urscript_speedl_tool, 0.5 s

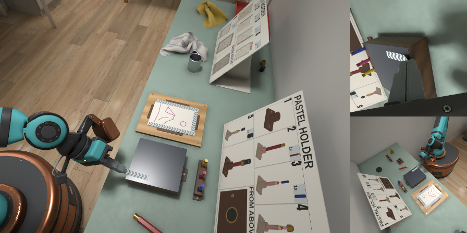R -111 588 195, 69 71 -16, -69 71 16, 0. Camera 662, 8 83 55, 100 -9 0

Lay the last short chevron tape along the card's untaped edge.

speedl(in_tool([-0.001, -0.059, -0.021, 0.00, 0.00, 0.00]), a=5)
rq_move(255)
